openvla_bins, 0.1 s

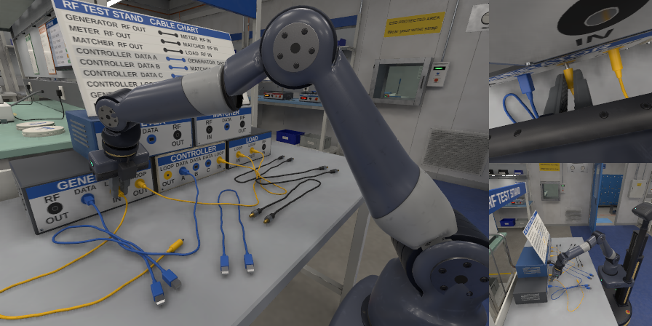R -306 68 581, -32 76 57, 67 -24 70, 11. Base. Camera 319, 2 -94 -33

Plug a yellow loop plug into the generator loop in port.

125 127 130 128 128 128 0 128 128 128
